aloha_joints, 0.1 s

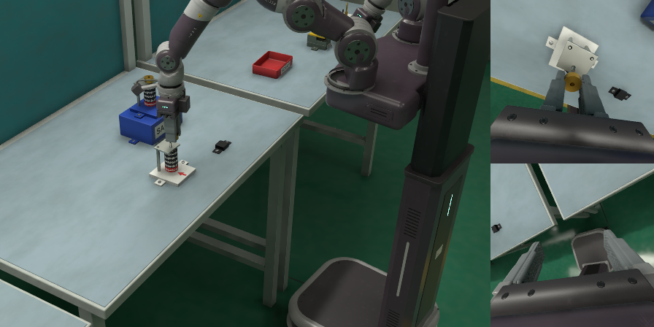R joints 23 -13 44 143 -70 -23 -122, 268 -187 1059, 36 24 -90, -12 -95 -30, 94. L joints 38 58 -8 97 0 34 166, 419 468 980, -1 -1 -100, 40 -92 0, 25. Torso joints 828. Base. Camera -663 1607 1925, 50 -67 -55, -80 -61 2
[0.660, 1.008, -0.137, 1.688, -0.004, 0.592, 2.899, 0.27, 0.400, -0.234, 0.764, 2.499, -1.221, -0.400, -2.123, 1.00, 0.828, 0.000, 0.000, 0.000]

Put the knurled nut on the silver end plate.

[0.661, 1.023, -0.139, 1.666, 0.006, 0.597, 2.881, 0.00, 0.400, -0.234, 0.764, 2.499, -1.221, -0.400, -2.124, 1.00, 0.828, 0.000, 0.000, 0.000]
